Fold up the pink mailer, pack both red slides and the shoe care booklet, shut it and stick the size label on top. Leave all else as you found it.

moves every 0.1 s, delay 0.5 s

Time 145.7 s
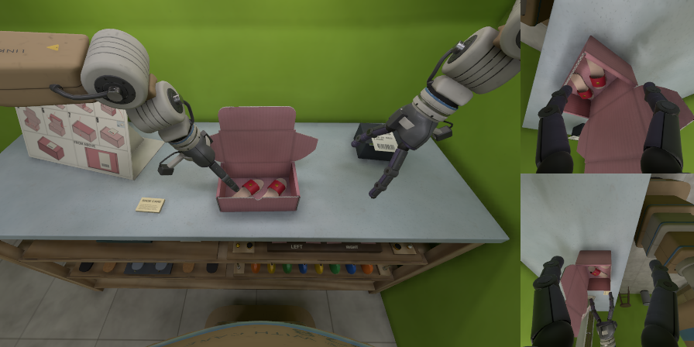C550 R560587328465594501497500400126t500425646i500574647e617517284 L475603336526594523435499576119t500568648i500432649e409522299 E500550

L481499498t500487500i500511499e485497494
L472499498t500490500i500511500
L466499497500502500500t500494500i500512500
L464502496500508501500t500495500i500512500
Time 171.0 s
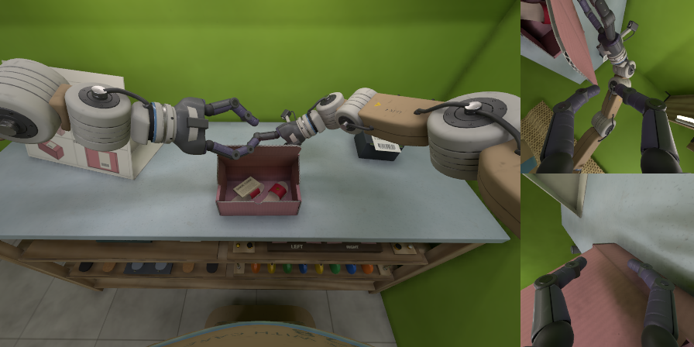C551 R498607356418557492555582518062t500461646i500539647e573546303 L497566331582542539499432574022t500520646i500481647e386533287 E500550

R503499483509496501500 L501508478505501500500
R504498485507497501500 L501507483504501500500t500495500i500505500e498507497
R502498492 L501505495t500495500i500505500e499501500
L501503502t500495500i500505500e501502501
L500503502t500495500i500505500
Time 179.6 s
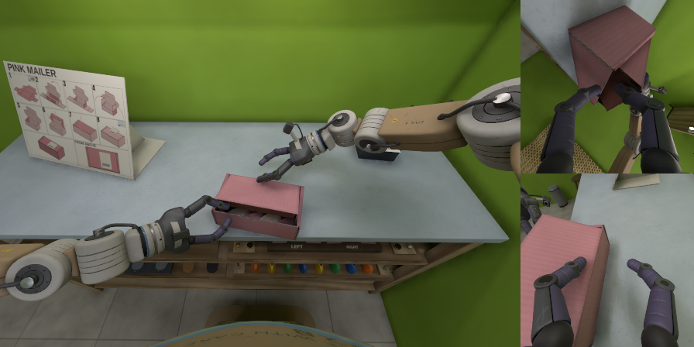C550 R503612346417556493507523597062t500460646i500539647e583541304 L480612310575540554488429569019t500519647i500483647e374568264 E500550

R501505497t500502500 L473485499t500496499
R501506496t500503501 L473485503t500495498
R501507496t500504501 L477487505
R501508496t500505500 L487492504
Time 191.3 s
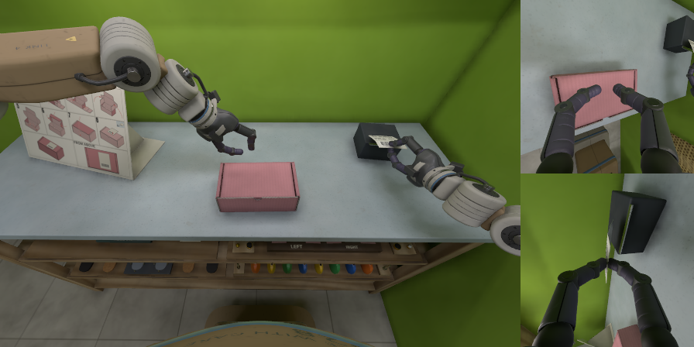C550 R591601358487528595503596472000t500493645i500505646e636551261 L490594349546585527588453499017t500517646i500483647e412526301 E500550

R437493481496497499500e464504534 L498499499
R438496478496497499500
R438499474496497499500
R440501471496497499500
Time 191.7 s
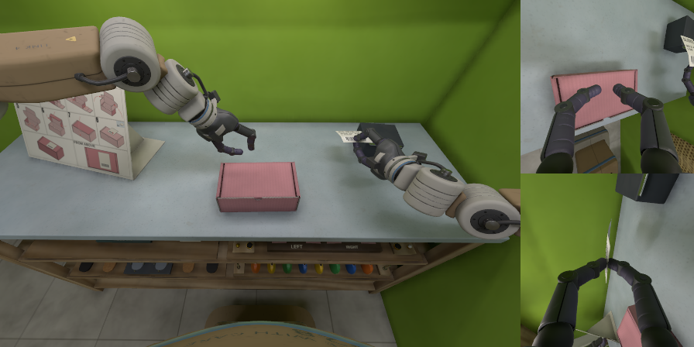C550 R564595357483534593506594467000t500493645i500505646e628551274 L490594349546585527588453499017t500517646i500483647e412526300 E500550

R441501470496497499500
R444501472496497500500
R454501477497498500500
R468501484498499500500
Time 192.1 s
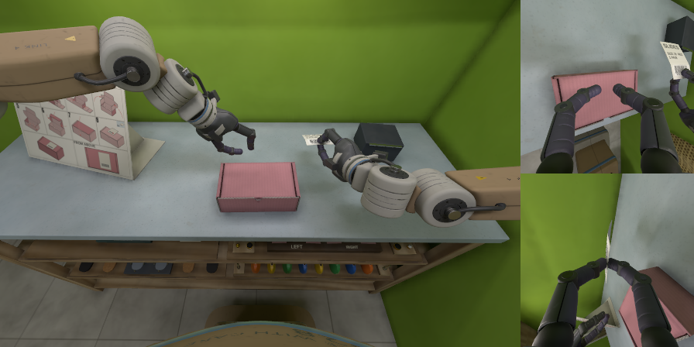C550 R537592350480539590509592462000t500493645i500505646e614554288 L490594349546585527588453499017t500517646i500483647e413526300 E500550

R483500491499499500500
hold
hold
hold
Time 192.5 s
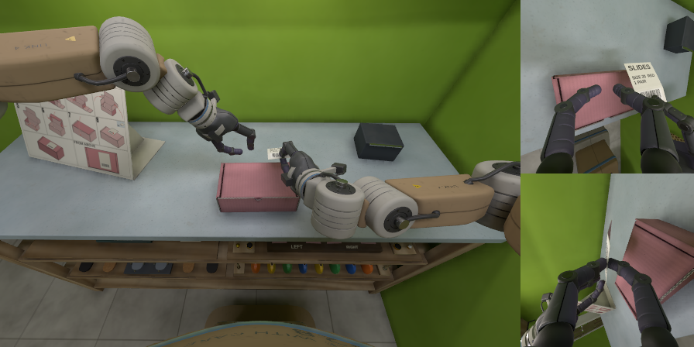C550 R512593338477545586512589457000t500493645i500505646e593568294 L490594349546585527588453499017t500517646i500483647e413526300 E500550

hold
hold
R501499498
L501498499
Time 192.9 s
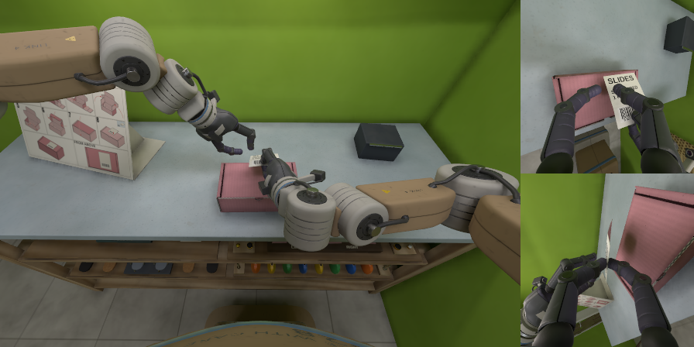C550 R504594334476547585513588455000t500493645i500505646e584570295 L490594349546585527588452499017t500517646i500483647e413526300 E500550

hold
hold
hold
R500507498500502500500 L519502496
R500515497499504500500 L536507494
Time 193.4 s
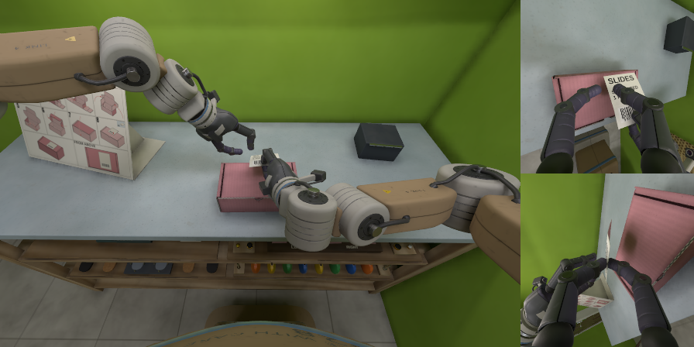C550 R504594334476547585513588455000t500493645i500505646e584570295 L490594349546585527588452499017t500517646i500483647e413526300 E500550

R500516497498503499500 L540511492
R501514496497502499500 L532514492
R500510494 L519518493
R499507494499500500500 L509521493
R499505496 L502520495
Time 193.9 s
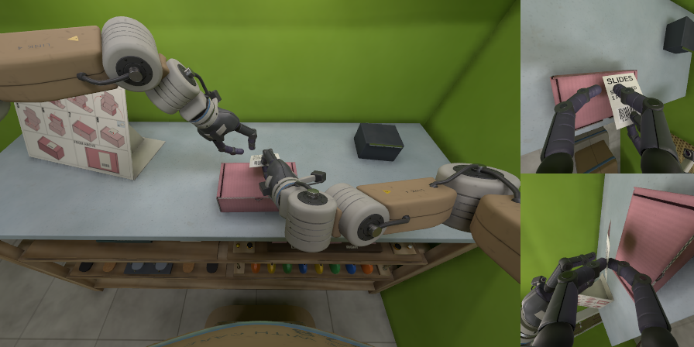C550 R504595334477547585512588455000t500493645i500505646e584569296 L493595349546585527588452499017t500517646i500483647e416526301 E500550

R500504496 L500517496
R500502497 L499514497
L499510497
L500508497
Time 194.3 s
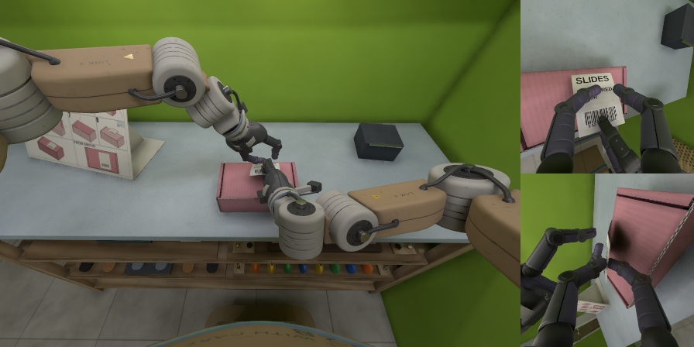C550 R504602333480549585511587452000t500493645i500505646e582570296 L506601346546585527588453500017t500517646i500483647e426531303 E500550

L500507498
Li500492504
Li500489505
L501504499i500486506
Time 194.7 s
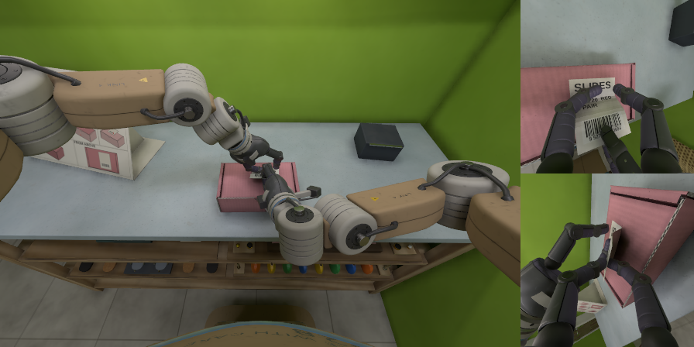C550 R504604332480550585511587452000t500493645i500505646e581569296 L507609345546585527588453499014t500517646i500486646e427535303 E500550

Li500484507
Rt500507497i500488494 Li500482507
Rt500502499i500496498 Li500480508
Rt500499500i500501500 Li500479508
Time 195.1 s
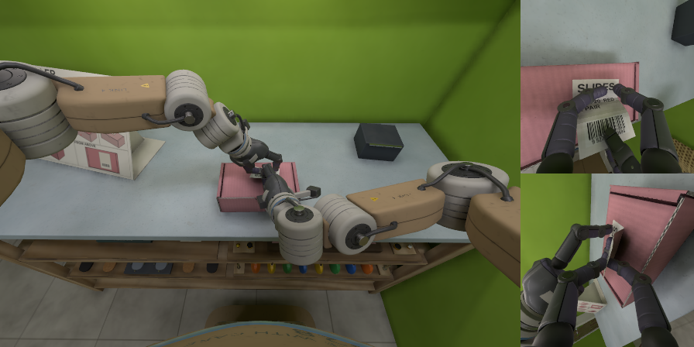C550 R504604332480550584511587452000t500493645i500505646e582570296 L507611345546585527588453499007t500517646i500493642e427537304 E500550

Rt500497500i500503500 Li500477508
Rt500495500i500505500 Li500476508
Rt500492500i500510500 Li500474508
Rt500495500i500510500 Li500473507
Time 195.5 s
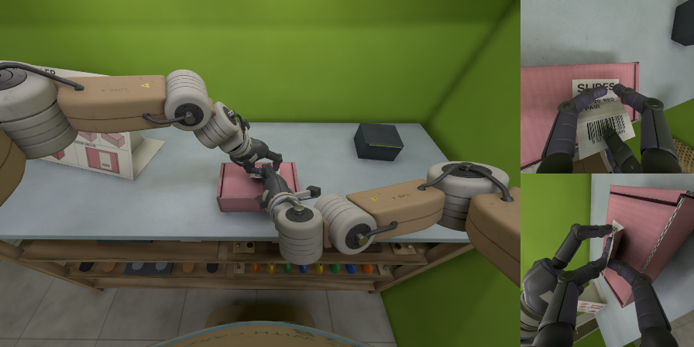C550 R504604332480550584511587452000t500493645i500505646e582570296 L507611345546585527588452499008t500517646i500492643e427537304 E500550

Ri500509500 Li500472507
Ri500506500 Li500471507
R501499498t500500501 Li500469507
Li500468507
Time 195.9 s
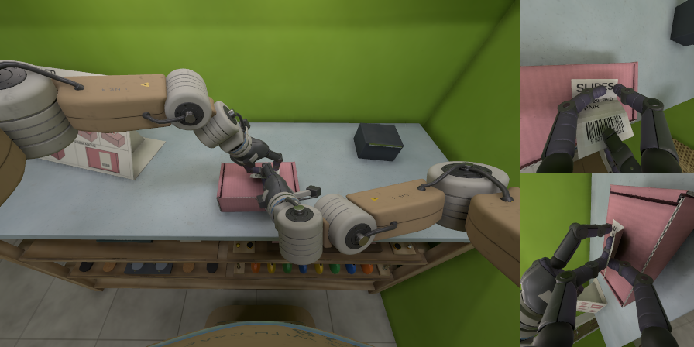C550 R504604332480550584511587452001t500490645i500508646e582570297 L507610345546584527588452499009t500517646i500491644e427536304 E500550

R501498497i500500501 Li500467507
R501497495 L499507499i500466507
R501498495i500498501 Li500465506
R501499495 Li500464506
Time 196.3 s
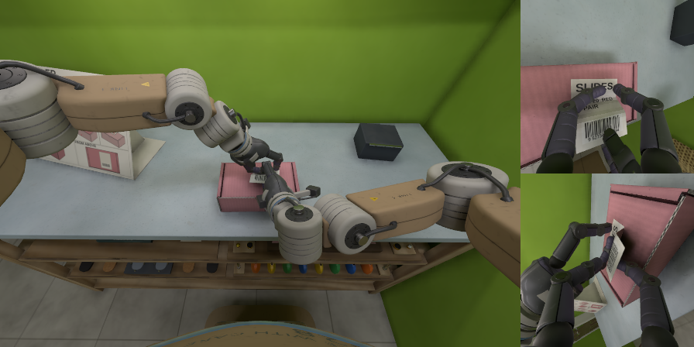C550 R504604332480550584511587452016t500485645i500518646e582570297 L507610346546584527588452499010t500517646i500490645e427536304 E500550

R500499494i500497500 Li500463506
R500499494i500496499 Li500463505
R500498493i500495498 Li500462505
R499498492i500494497 Li500462505
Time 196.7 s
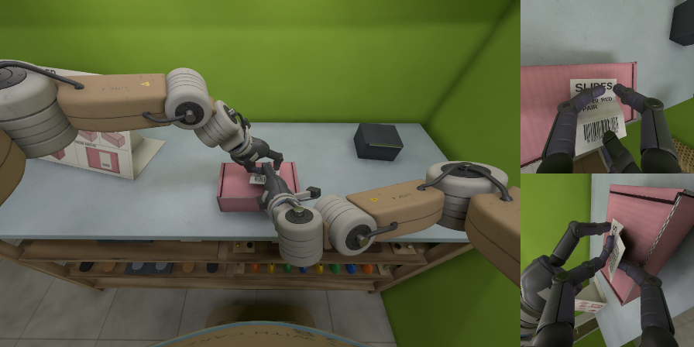C550 R504603331480550584511587452018t500485646i500519647e581570297 L508610346546584527588452499011t500517646i500489645e427536304 E500550

R499498491i500493497 Li500461505
R499497489i500492496 Li500461505
R499497487i500491496 Li500460505
R499496485i500490495 Li500460504
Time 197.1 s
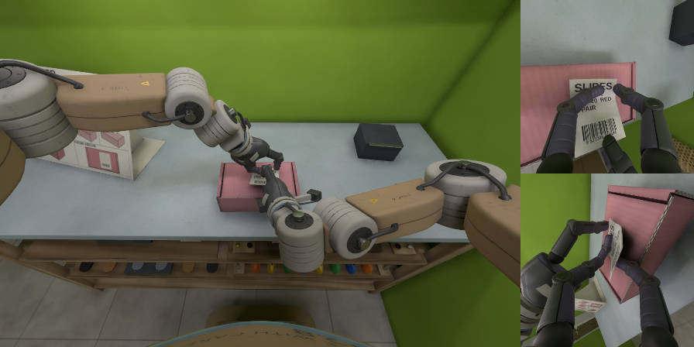C550 R504604330480549585511587452018t500485646i500519649e581569297 L508610345546584527588452499012t500517646i500488646e427536304 E500550

R499495485
R499495483i500491495
R498496487i500491495
hold
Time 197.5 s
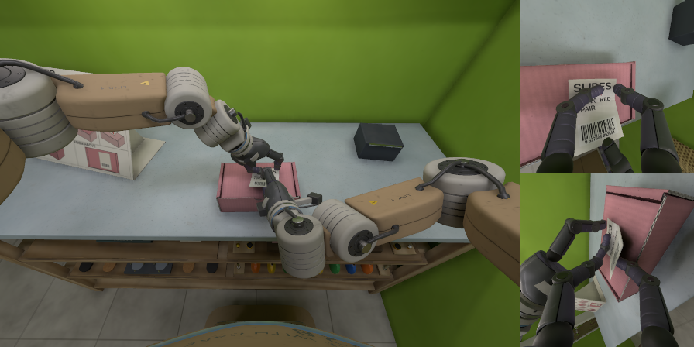C550 R504604328480549585511587452018t500485646i500520649e580568297 L508609345546584527588452499014t500517646i500486646e427536304 E500550

Ri500498499 Li500464504
Ri500501501
Li500465504
Ri500503502
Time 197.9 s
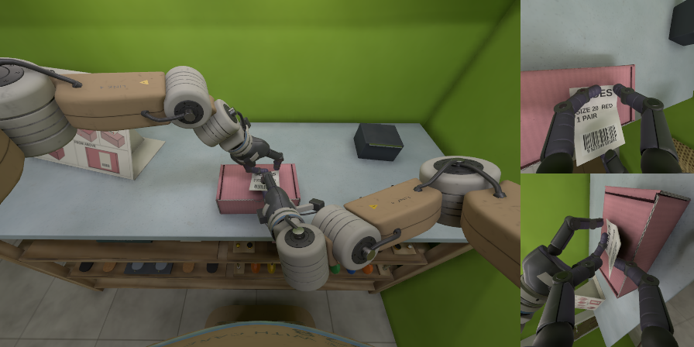C550 R504603323480549585511587452013t500485646i500514646e578568298 L508609345546584527588452499017t500517646i500483646e427536304 E500550

R500499500i500504502 Li500466505
Ri500504502
R500500500i500504502 Li500466505
Li500467505
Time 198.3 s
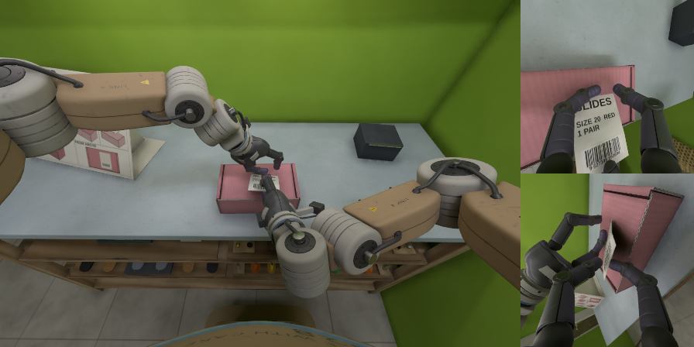C550 R504602322480550584511587452008t500485646i500509643e578569298 L508609346546584528588452499017t500517646i500483646e427536304 E500550

Ri500502501
Li500467505
Ri500501500
Li500468505
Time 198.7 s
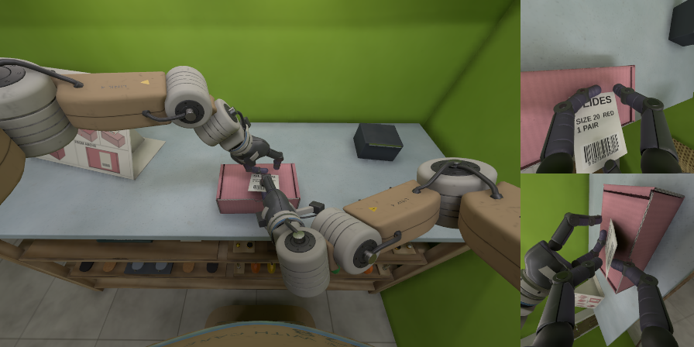C550 R504603322480550584511587452011t500485646i500513646e578569298 L508609346546584528588452499017t500517646i500483646e427536304 E500550

R502499499
R504499499
R505499500
R505499500 Li500469506
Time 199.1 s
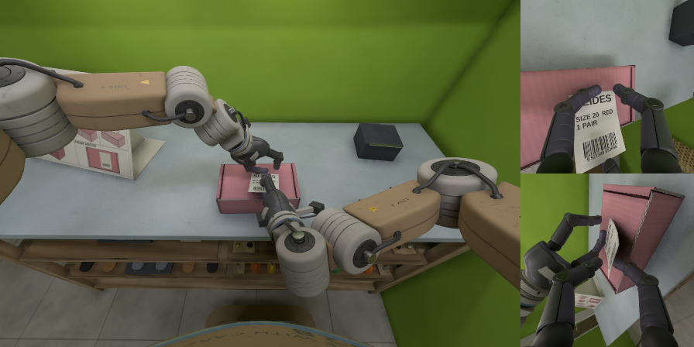C550 R504603322480550584511587452014t500485646i500515647e578569298 L508609346546584528588452499017t500517646i500484646e427536304 E500550

R505499499
R504499499
R503499499i500499500
hold
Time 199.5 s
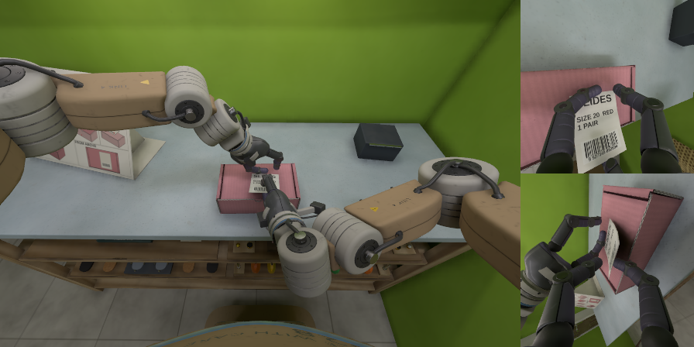C550 R505603322480550584511587452014t500485646i500516647e579569298 L508609346546584528588452499016t500517646i500484646e427536304 E500550

hold
R500499500
hold
R502499499i500500499
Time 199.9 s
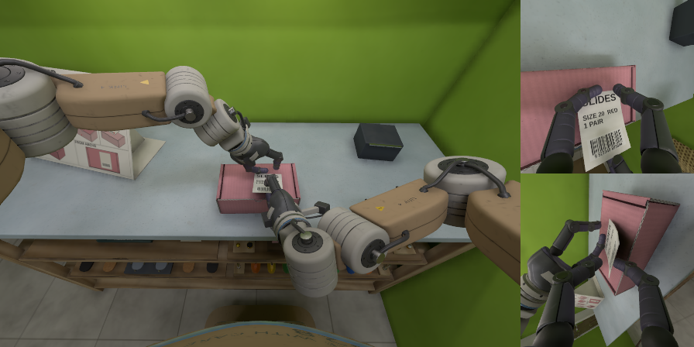C550 R506603322480550584511587452015t500485646i500516647e580568298 L507609346546584528588453499015t500517646i500485646e427536304 E500550

R504499499
R505499500
R505499500
R505499499
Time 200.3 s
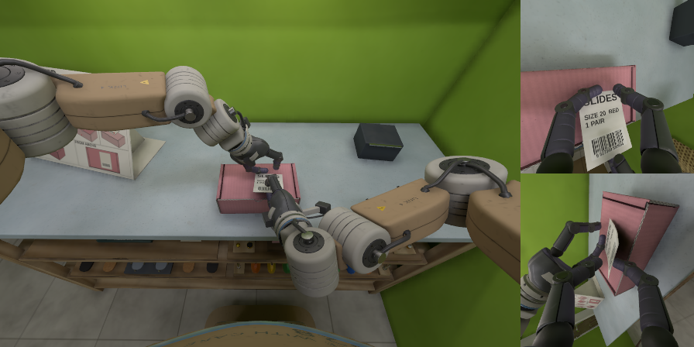C550 R507603322480550584511587452014t500485646i500515647e581568298 L507609346546584528588452499015t500517646i500485646e427536304 E500550

R505499499
hold
Ri500500501
Li500468505
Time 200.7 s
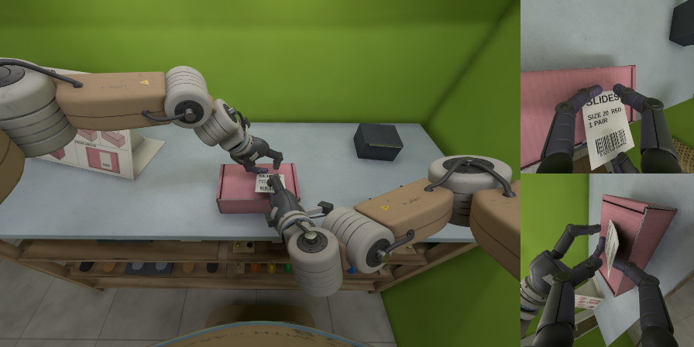C550 R508603322480550584511587452014t500485646i500515646e582568298 L507609346546584528588452499015t500517646i500485646e427536304 E500550

hold
hold
R502499499
R504499499
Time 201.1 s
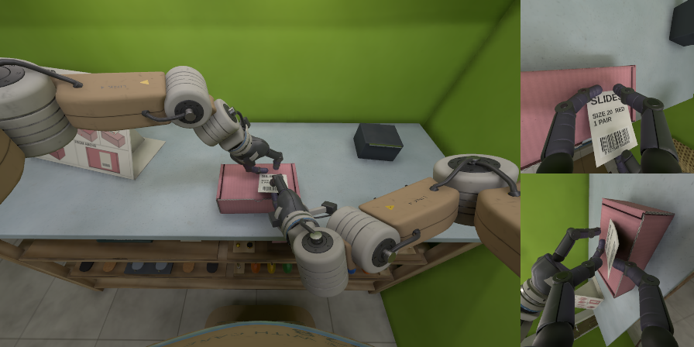C550 R510603322480550584511587452014t500485646i500515646e584567298 L507609346546585528588453499015t500517646i500485646e427536304 E500550

R505499499
R505499499
R505499499
R505499500
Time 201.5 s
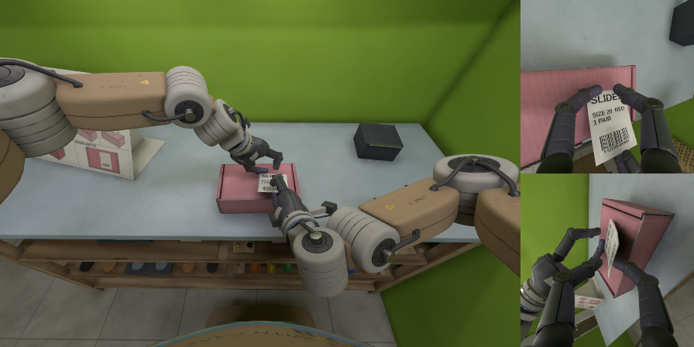C550 R510603322480550584511587452014t500485646i500515647e584567298 L507609346546584528588453499015t500517646i500485646e427536304 E500550

hold
hold
hold
Rt500506500i500499500 L499505499i500467505
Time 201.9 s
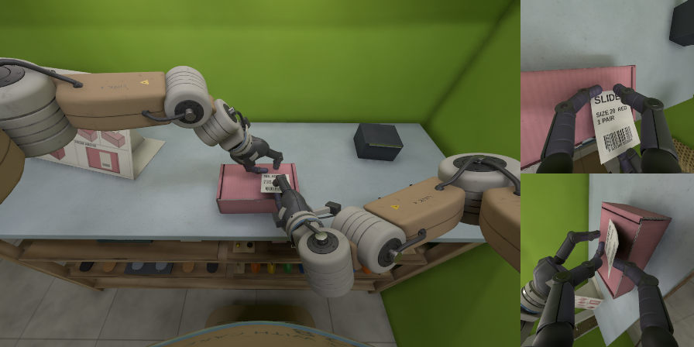C550 R512603322480550584511587452014t500485646i500515647e585566298 L507609346546584528588453499015t500517646i500485646e427536304 E500550

L499499499
Rt500506500 L497492500i500468505
R500498498t500506500 L493486501500499500500i500471504
R499495498t500502499i500496499 L490485500i500478502
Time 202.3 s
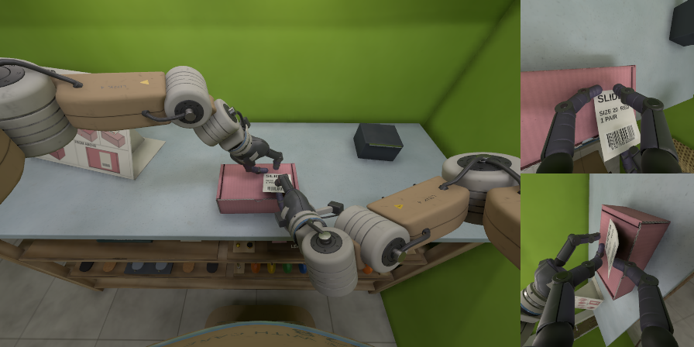C550 R513603322480550584511587452014t500485646i500515647e587566298 L507609346546585528588453499015t500517646i500485646e427536304 E500550

R499492498t500504498i500491497 L489486500i500489501
R498488499t500506496i500486494 L489486501i500507499
R496486501t500508496i500486494 L489485501i500523497
R493490505t500509496i500488495 L489486500i500525496
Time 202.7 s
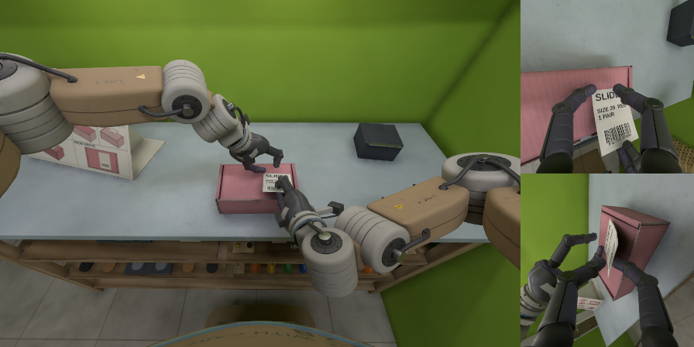C550 R513602322480550584511587452007t500491646i500514647e586566297 L507606345546585527588452500029t500517646i500472650e426534304 E500550

R490496509501500500500 L490487500i500519496
R489499511502500500500 L492489500
R490499511i500488495 L494492500
R489499511502500501500
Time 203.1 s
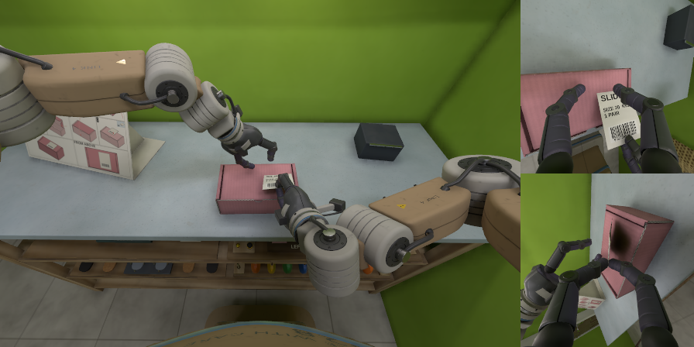C550 R512599321480550584511587451000t500495645i500508645e587567296 L503601346546585528588452500040t500517646i500460651e423531303 E500550

R490499510
R492499508
R495499505501499500500
R498499502
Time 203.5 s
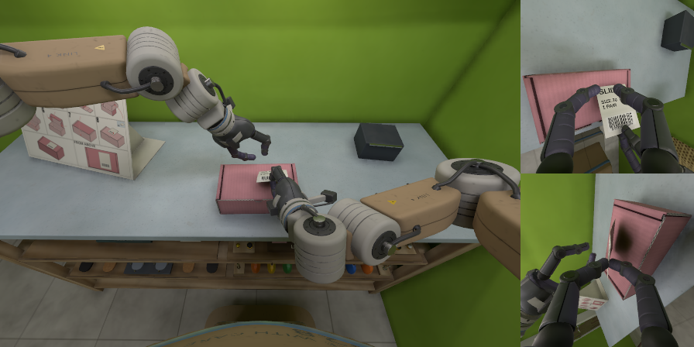C550 R508598326480549585511587453000t500496645i500508645e584568296 L499596347546584528588452500018t500517646i500483647e419528302 E500550

hold
R500499499
hold
L502499498
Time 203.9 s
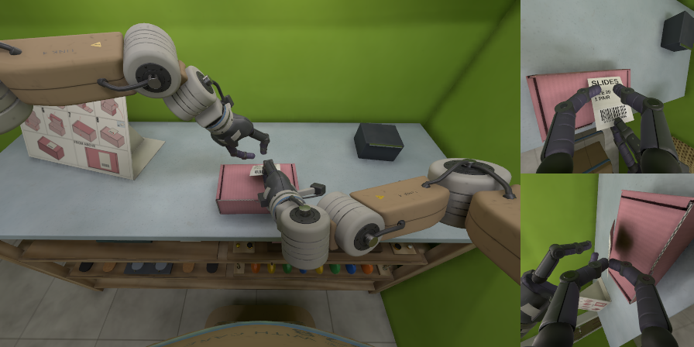C550 R504598330480548586511588454000t500496645i500508645e581569296 L498596347546585527588452500017t500517646i500483647e419527302 E500550

R500503499499500500500 L510503495
R500508499498500500500 L519508492
R500509497498500500500 L519513490
R500509496498500499500 L515515491
R500507495 L508514493
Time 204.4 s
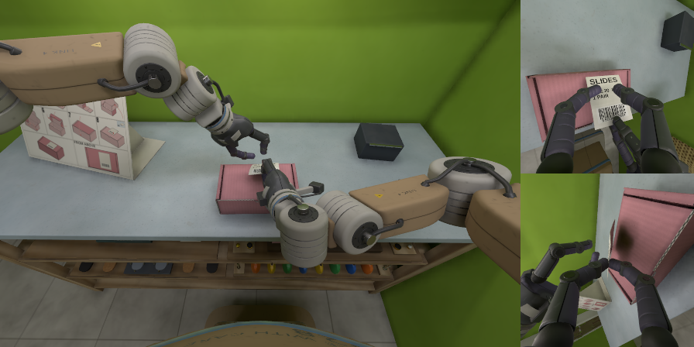C550 R504597331479547586511588454000t500496645i500508645e581568297 L498596347546585527588452500017t500517646i500483647e419527302 E500550

R500505496 L504514495
R499503498 L501514496
R499503499 L500515497
R500502500 L500514498
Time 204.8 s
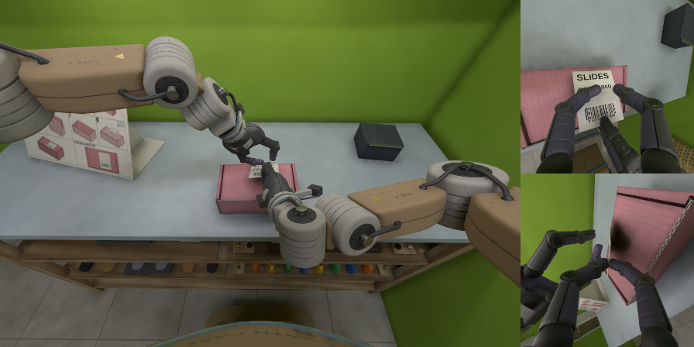C550 R504601330479549585511587452000t500496645i500508645e581569296 L505600344546585527588453500017t500517646i500483647e423529303 E500550

R500501500 L500511499
L500510498
L500510498
Li500492503
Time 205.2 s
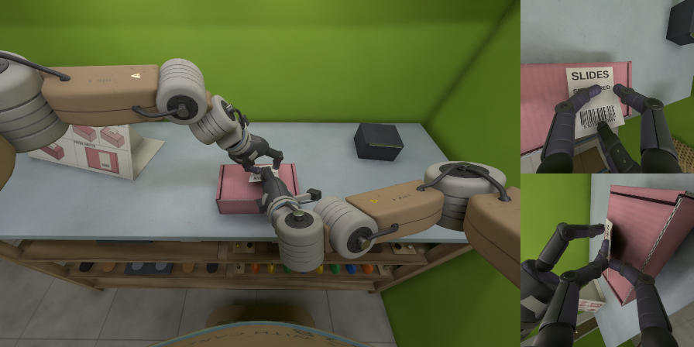C550 R504603329480550584512587452000t500496645i500508645e581570296 L507607342546585527588453500017t500517646i500483647e426534303 E500550

Li500489505
Li500487506
Li500485506
R501499501t500507497i500491496 Li500483507
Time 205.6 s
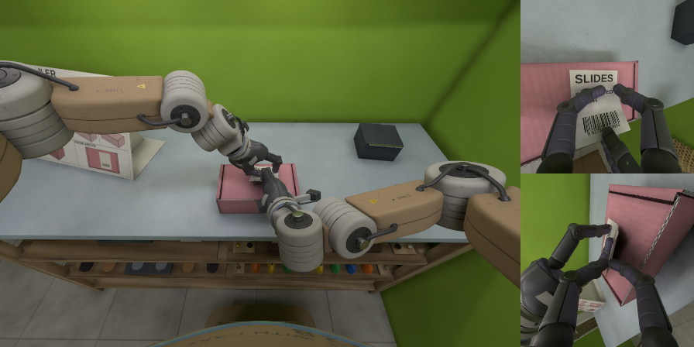C550 R504604330480550584512587452000t500495645i500508645e581570297 L507610343545584528588453500009t500517646i500491644e426536304 E500550

R502499500t500502499i500496499 L502507497i500482507
R502499500t500499500i500501500 Li500480507
R503498500t500497500i500503500 L501508498i500479507
R503498499t500495500i500505500 Li500477507
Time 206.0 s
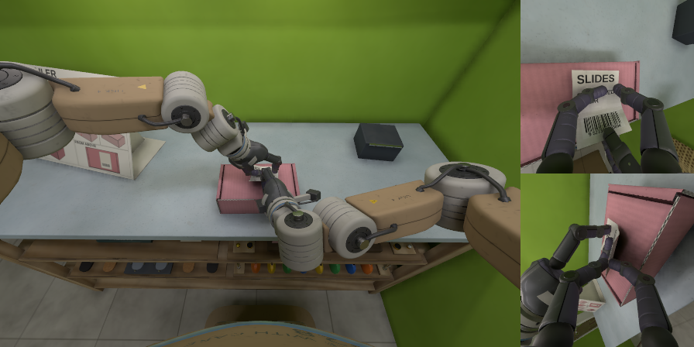C550 R504604330480550584512587451000t500495645i500508645e581570297 L506611343545585528588453500008t500517646i500492643e426537304 E500550

Li500475508
R502498498 L501508498i500473508
R502495494i500503500 Li500471508
R501493490 Li500469508
